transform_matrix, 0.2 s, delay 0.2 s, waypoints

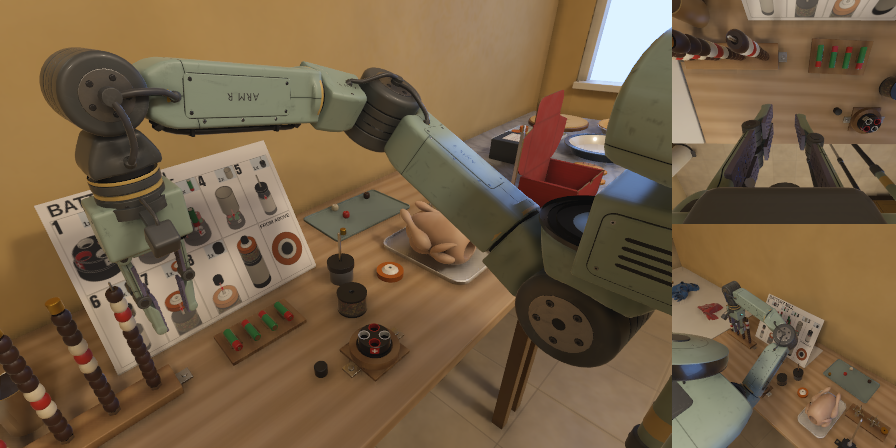R 551 360 212, 1 0 -100, 1 -100 0, 28. Base. Camera 153 421 510, 67 -55 -50, -65 -75 -5
matrix: 1.000 0.007 0.014 0.551 0.007 -1.000 0.003 0.360 0.014 -0.003 -1.000 0.212; gripper: 0.028
base: 0.000 0.000 0.000

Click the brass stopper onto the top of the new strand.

matrix: 1.000 0.006 0.004 0.582 0.006 -1.000 0.001 0.265 0.004 -0.001 -1.000 0.193
